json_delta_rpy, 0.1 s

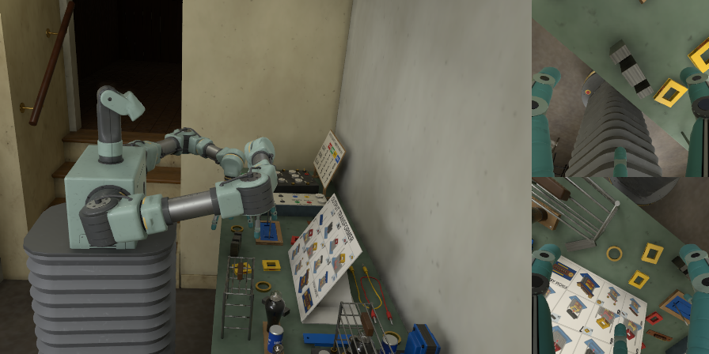R 449 57 1107, 0 0 -100, 0 100 0, 142, tips 0 -82 147, 71 41 147, -71 41 147. L 391 310 977, -2 -11 -99, 95 -31 1, 142, tips 0 82 147, 71 -41 147, -71 -41 147. Base. Camera 261 -1249 1779, 15 92 -36, 99 -13 8

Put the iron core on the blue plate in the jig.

{"left": {"position": {"x": 2.6, "y": -0.8, "z": 0.1}, "rotation": {"roll": 1.2, "pitch": -0.2, "yaw": 0.6}}}
